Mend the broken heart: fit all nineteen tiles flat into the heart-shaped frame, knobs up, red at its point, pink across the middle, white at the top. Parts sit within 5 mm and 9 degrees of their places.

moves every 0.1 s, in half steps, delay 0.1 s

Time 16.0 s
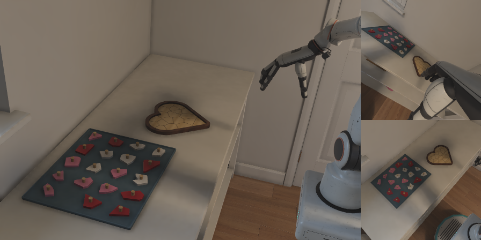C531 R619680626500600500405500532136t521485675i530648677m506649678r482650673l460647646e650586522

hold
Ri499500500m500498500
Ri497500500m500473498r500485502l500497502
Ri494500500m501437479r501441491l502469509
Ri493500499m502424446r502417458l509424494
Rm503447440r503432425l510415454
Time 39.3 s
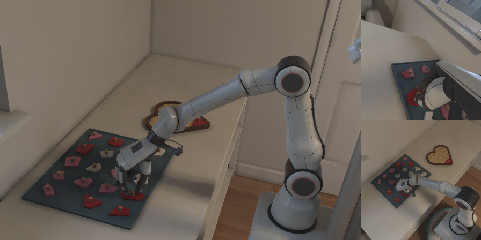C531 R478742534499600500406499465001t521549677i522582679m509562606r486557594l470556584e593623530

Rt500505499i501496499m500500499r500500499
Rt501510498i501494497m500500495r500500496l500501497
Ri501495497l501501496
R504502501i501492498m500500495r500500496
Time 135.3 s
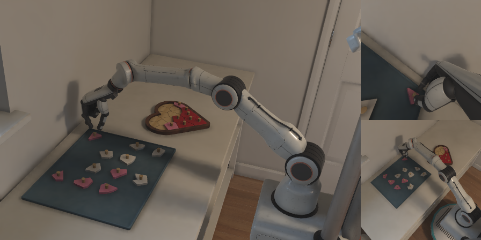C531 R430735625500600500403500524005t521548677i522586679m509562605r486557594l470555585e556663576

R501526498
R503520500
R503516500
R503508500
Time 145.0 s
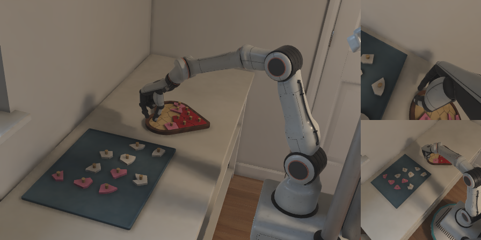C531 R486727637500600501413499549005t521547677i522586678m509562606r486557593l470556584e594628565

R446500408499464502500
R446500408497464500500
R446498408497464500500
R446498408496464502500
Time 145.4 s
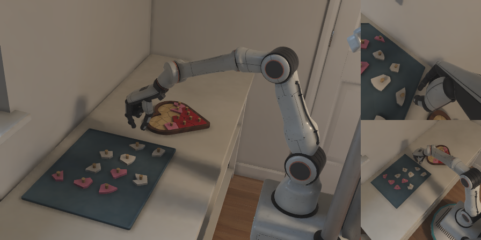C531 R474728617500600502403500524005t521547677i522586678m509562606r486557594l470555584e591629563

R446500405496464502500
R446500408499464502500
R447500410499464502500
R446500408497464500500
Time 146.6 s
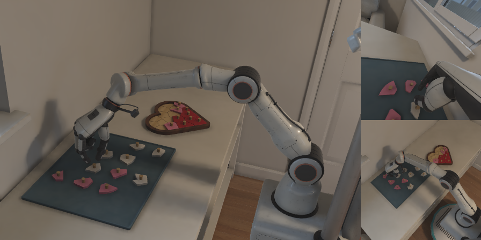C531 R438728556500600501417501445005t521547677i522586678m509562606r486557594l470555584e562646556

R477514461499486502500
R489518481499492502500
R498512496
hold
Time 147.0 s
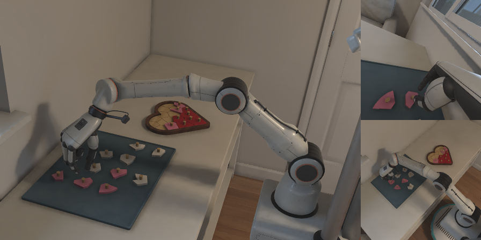C531 R432731546501600501425501434005t521547677i522586678m509562606r486557594l470555584e555655554

hold
hold
hold
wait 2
R503496503
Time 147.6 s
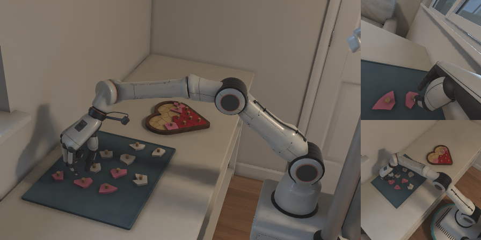C531 R432732546500600501425501434005t521547677i522586678m509562606r486557594l470555584e555655554

hold
R503498503
hold
R502498501
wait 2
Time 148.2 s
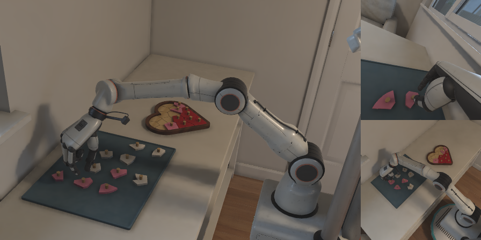C531 R432732547500600501425501434005t521547677i522586678m509562606r486557594l470555584e555655554

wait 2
R503512505499500502500
R505526507
R505534507
R505532504
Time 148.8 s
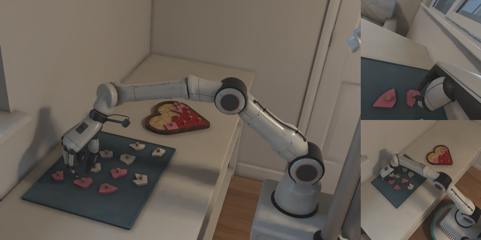C531 R433736547500600500425500434005t521547677i522586678m509562606r486557594l470555584e555655555

R503530503
R502524501
R502512501
hold
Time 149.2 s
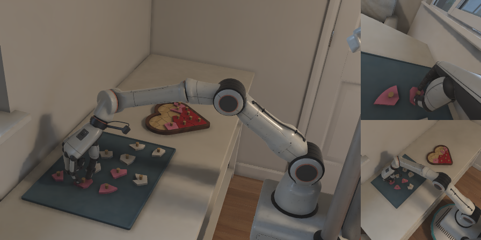C531 R433742548500600500425500434005t521547677i522586678m509562606r486557594l470555584e554656555

hold
Rt500504500i500498500
Rt500506500i500496500
Ri500495500
Rt500506500i500500499
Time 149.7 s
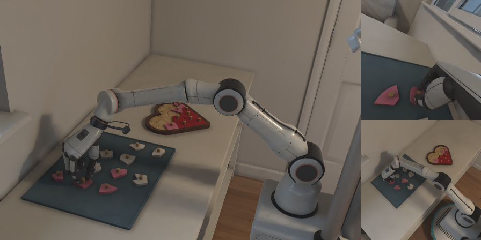C531 R433742548500600500425500434001t521551677i522584678m509562606r486557594l470555584e554656555

Rt500503499i500498499
Rt500506497i501494498m500500498r500500498l500500499
Rt500507497i501492498m500499495r500500496l501501496
R503490500r500500496
R504478501m500500495r500500496l501501496
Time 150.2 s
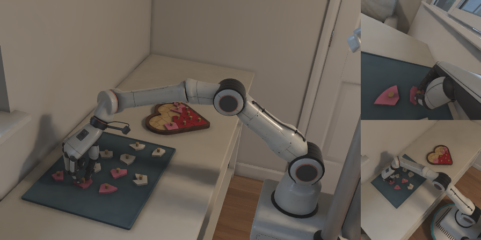C531 R433742548500600500425500434000t521552676i522583678m509562603r486557592l470556583e554656555

R502460501m500500495r500500496l501501497
R502450501t501507498r500501496l500501497
R502454501m500500496r500501496l500501497
R502466501m500500496r500501496l500501497
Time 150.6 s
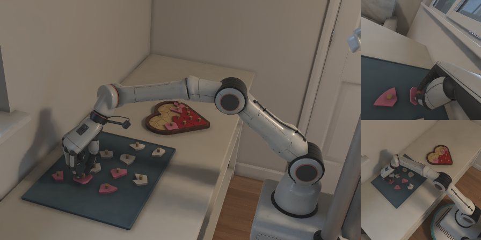C531 R433735548500600500425500434000t521552676i522583678m509562598r486557587l470557578e555655555

R502480501
Rm500501497r499502498l500501498
hold
hold
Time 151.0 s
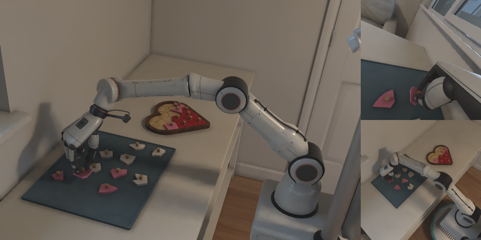C531 R433730548500600500425500434000t521552676i522583678m509563593r486559582l469559574e555654555

R510498513499504502500
R522498530499506502500
R534496556500510500500
R546496576500512500500
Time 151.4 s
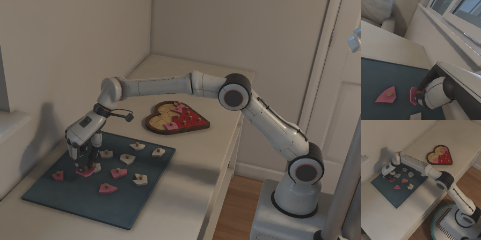C531 R436731552499600500423499437000t521552676i522583678m509563592r485559582l469559574e558652556

R553498590498516499500
R557498595498518499500
R558498596500516500500
R560498595500516500500
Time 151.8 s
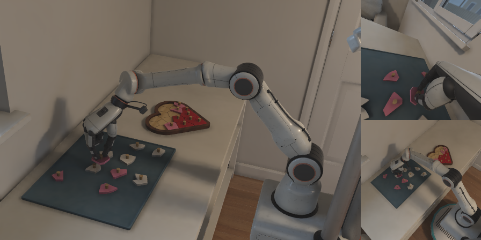C531 R447731572499600499415498447000t521552676i522583678m509563592r485559582l469559574e567644561

R560498595501518498500
R558498596501516498500
R557498595501516498500
R558498596500518497500
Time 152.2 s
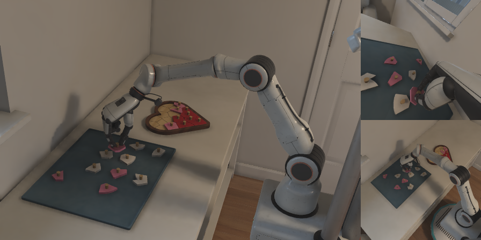C531 R459731593498600499409498458000t521552676i522583678m509563592r485559582l469559574e575638567

R557498595500516497500
R557498595501516498500
R558498596501516498500
R558498593501518498500
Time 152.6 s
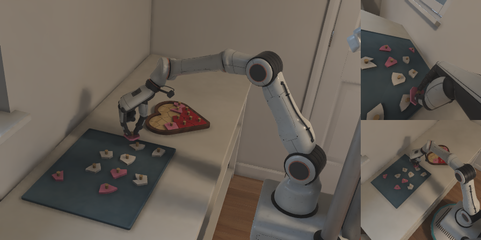C531 R472730615499600498405498470000t521552676i522583678m509563592r485559582l469559574e582636572

R557498592501518498500t502507499i501494499m500500499r500501499
R558498593500516500500
R558498596500516500500
R557500595501518498500
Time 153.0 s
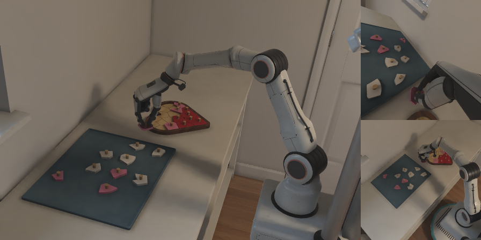C531 R484730636498600498401498483000t522552677i523583678m509563592r486560582l469559574e587636578

R555500594501518498500
R558498596501516498500
R558496593501516498500
R558498593501518498500
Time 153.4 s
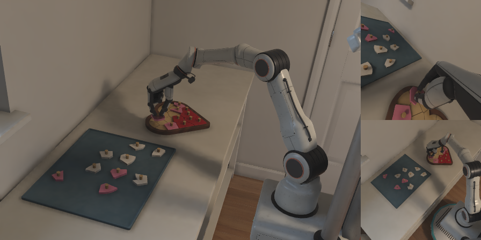C531 R497730657498600498400498496000t522552677i523583679m509563592r486560581l469559574e591638585

R555500591501516498500
R555504588501516498500
R545512572502514501500
R531522551502510501500
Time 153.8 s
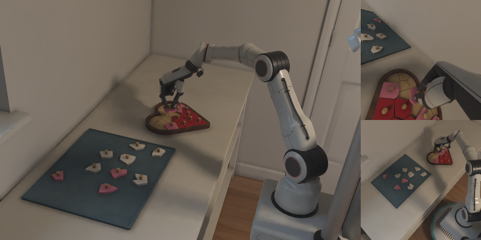C531 R508731677499600497400499509000t522552677i523583679m509563592r486560581l469559574e594643594

R517530527
R505526507
R501514496
hold
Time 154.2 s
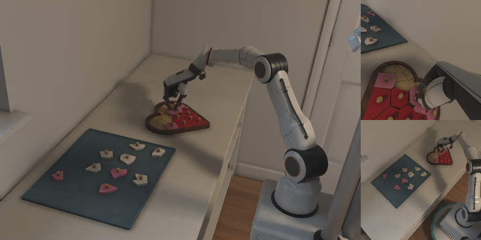C531 R511738683498600497401499512000t522552677i523583679m509563592r486560581l469559574e594646598

hold
hold
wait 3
R501496496
hold
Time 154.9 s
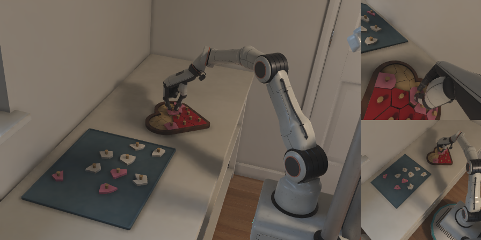C531 R511738682498600498401499512000t522552677i523583679m509563592r486560581l469559574e594646598

hold
hold
hold
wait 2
R502500501502496501500
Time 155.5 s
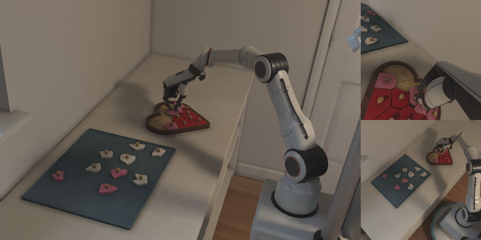C531 R511737682498600498401499512000t522552677i523583679m509563592r486560581l469559574e594646598

R503502503502492501500
R503504503
R501504498
R501508496
